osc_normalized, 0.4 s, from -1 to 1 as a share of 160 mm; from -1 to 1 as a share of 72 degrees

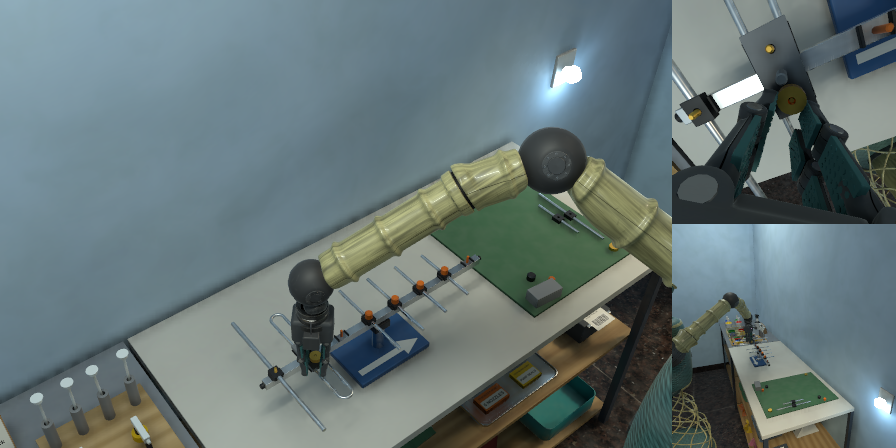R 764 245 950, 0 0 -100, -78 -62 0, 24. Base. Camera 51 966 2231, 50 -55 -67, -74 -67 0

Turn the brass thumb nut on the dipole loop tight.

[0.029, 0.014, -0.003, 0.001, 0.000, -0.185, 0.37, 0.000, 0.000, 0.000]
